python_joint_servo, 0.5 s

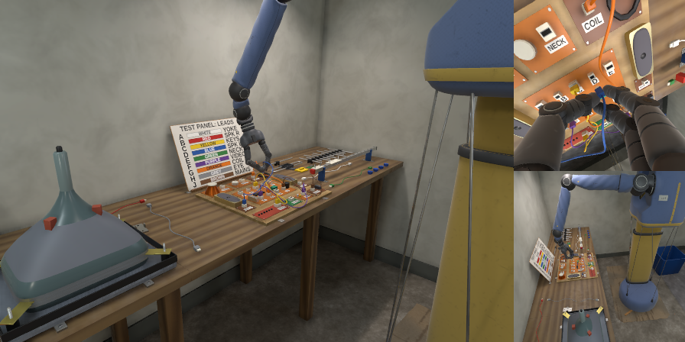R joints 33 97 -107 83 -31 30 -79, 81 -873 828, -18 33 -93, -90 34 29, 0, tips 0 -10 175, 15 14 179, -15 0 174. Torso joints 921. Base. Camera 960 195 1232, -59 -75 -29, -78 62 0
arm.servo_j([0.578, 1.700, -1.861, 1.449, -0.542, 0.528, -1.371])
arm.gripper.move(0.000)
arm.move_thumb(0.000, -0.010, 0.175)
arm.move_index(0.015, 0.014, 0.179)
arm.move_middle(-0.015, 0.000, 0.174)
torso.move(0.921)
base.move(0.000, 0.000, 0.000)

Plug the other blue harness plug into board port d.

arm.servo_j([0.563, 1.633, -1.864, 1.369, -0.565, 0.565, -1.357])
arm.move_thumb(0.000, 0.013, 0.162)
arm.move_index(0.015, -0.012, 0.167)
arm.move_middle(-0.015, -0.009, 0.169)
